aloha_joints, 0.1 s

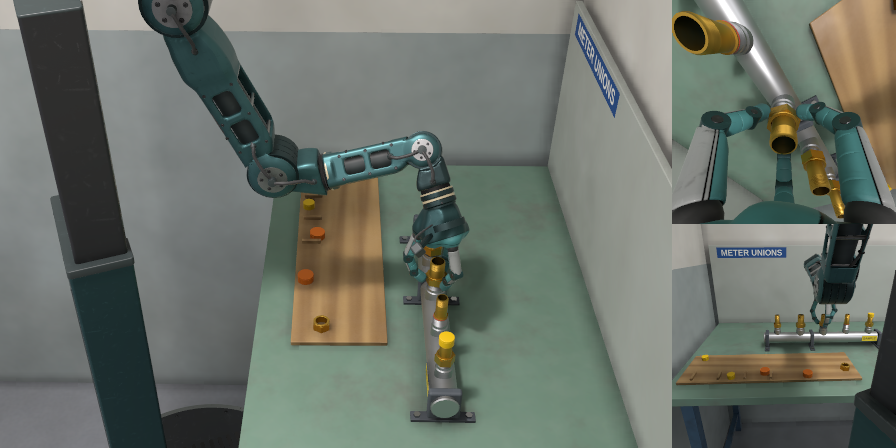R joints 21 17 87 -34 -84 -121, 459 -214 932, 0 1 -100, -12 99 1, 36, tips 0 -27 152, 22 13 153, -23 13 152. Torso joints 811. Base. Camera -158 -1288 1960, 29 75 -60, 93 -36 0
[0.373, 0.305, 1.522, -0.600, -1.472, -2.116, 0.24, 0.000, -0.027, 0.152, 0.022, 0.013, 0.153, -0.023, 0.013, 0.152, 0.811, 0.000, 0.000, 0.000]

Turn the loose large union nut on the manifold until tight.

[0.350, 0.402, 1.371, -0.709, -1.714, -1.718, 0.14, 0.000, -0.019, 0.150, 0.012, 0.007, 0.148, -0.014, 0.008, 0.148, 0.811, 0.000, 0.000, 0.000]
